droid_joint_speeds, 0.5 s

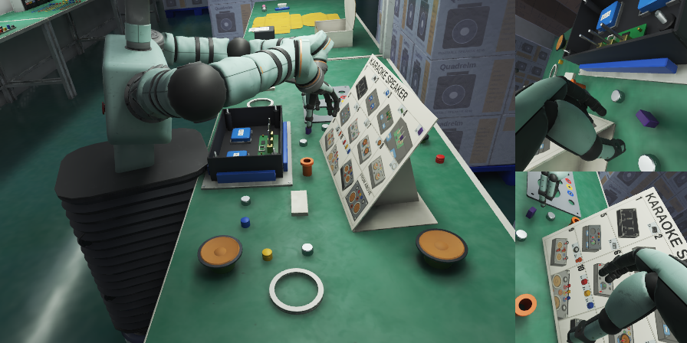R joints 130 106 -114 128 107 -55 37, 466 -295 182, 0 0 -100, 90 43 0, 72, tips 12 -3 105, 17 81 105, 4 81 106. L joints 88 20 -52 55 138 -107 -60, 556 -47 82, 14 -15 -98, 75 66 0, 23, tips 13 -14 105, 13 -64 106, 5 -37 63. Torso joints 170. Base. Camera 94 -1105 612, 20 82 -54, 95 -29 -9

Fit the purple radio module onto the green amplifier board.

[0.00, 0.00, 0.00, 0.00, 0.00, 0.00, 0.00, 0.10, 0.000, 0.000, 0.000, 0.000, 0.000, 0.000, 0.000, 0.000, 0.000, -0.27, 0.03, -0.02, 0.19, -0.25, 0.21, -0.09, 0.86, 0.000, -0.013, 0.000, 0.000, 0.022, 0.000, 0.000, 0.000, 0.000, 0.000, 0.000, 0.000, 0.000]
